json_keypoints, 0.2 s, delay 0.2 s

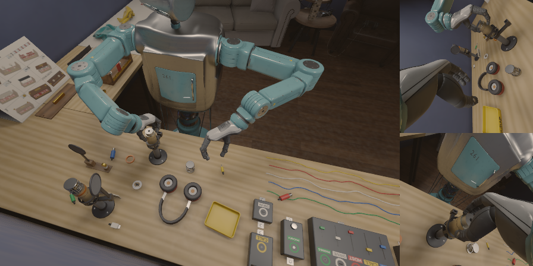R 438 -15 191, 0 0 -100, -95 30 0, 45, tips 15 16 124, 21 77 126, 4 77 125. L 487 268 232, 39 2 -92, -44 88 -17, 42, tips 15 -18 125, 21 -75 126, 4 -76 125. Base. Camera 834 302 823, -58 -15 -80, -26 97 0
{"right": {"points": [438.0, -15.1, 310.7, 469.1, -24.8, 190.6, 406.8, -4.9, 190.7], "thumb": [15.0, 16.5, 124.4], "index": [21.1, 76.8, 125.5], "middle": [4.0, 76.8, 125.4]}, "left": {"points": [439.9, 264.7, 341.8, 473.3, 295.2, 226.4, 500.9, 240.2, 236.7], "thumb": [14.9, -18.2, 124.6], "index": [21.3, -75.4, 125.7], "middle": [4.5, -75.8, 125.4]}, "base": [0.0, 0.0, 0.000]}

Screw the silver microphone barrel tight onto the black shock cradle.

{"right": {"points": [437.9, -15.0, 309.7, 464.6, -23.3, 189.7, 411.3, -6.2, 189.7], "thumb": [15.0, 21.5, 124.4], "index": [21.1, 71.8, 125.5], "middle": [4.0, 71.8, 125.5]}, "left": {"points": [439.9, 264.8, 341.7, 473.3, 295.3, 226.3, 500.9, 240.2, 236.6], "thumb": [15.0, -18.0, 124.6], "index": [21.2, -75.5, 125.7], "middle": [4.5, -75.9, 125.3]}, "base": [0.1, 0.0, 0.000]}
